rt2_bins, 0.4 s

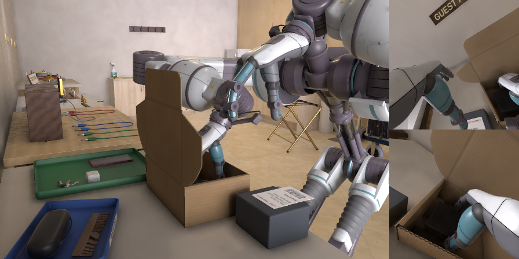R 614 -15 47, 1 0 -100, 98 -18 1, 85, tips 21 5 153, 30 111 155, 6 111 155. L 614 163 271, 14 0 -99, -99 1 -14, 119, tips 22 14 152, 30 -130 154, 6 -130 154. Base. Camera 1106 615 387, -59 -78 -23, -80 60 0

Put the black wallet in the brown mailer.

0 128 128 118 128 128 128 104 129 127 128 127 128 127 128 128 128 128 128 128 128 128 128 0 128 128 128 128 128 128 128 128 128 128 128 128
